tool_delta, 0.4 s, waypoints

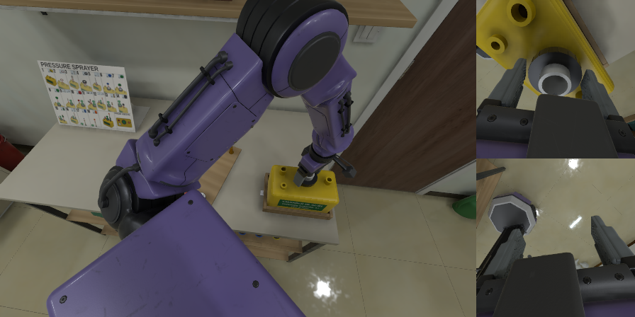R 652 281 -250, 0 100 0, 67 0 -74, 94. L 233 575 319, 0 100 0, 83 0 55, 78. Base. Head 48 56. Camera 746, 0 83 56, 100 0 0

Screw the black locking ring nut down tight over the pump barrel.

R500500500 L500499500500500555480 B500500500
